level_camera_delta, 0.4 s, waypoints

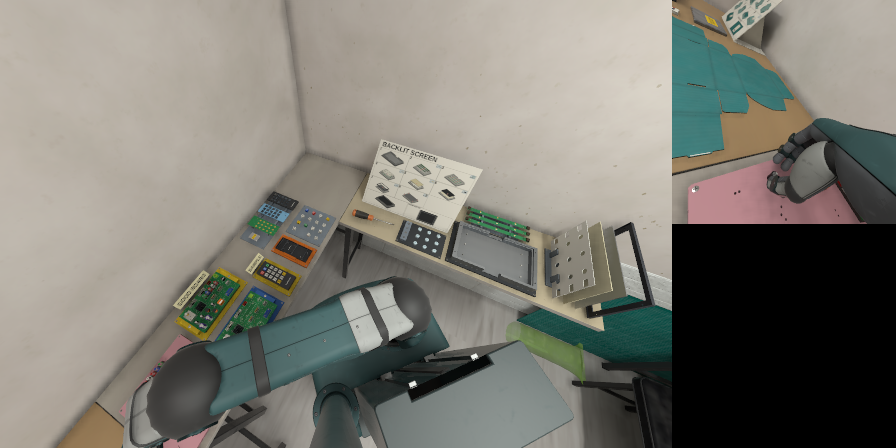R -486 837 -164, 0 99 -14, -98 -2 -20, 17, tips 15 31 124, 24 63 126, 6 63 125. Base. Camera 1684, 0 84 54, 100 0 0

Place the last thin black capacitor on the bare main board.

R500517501500500500501t500500500i500500500m500500500 B500500500
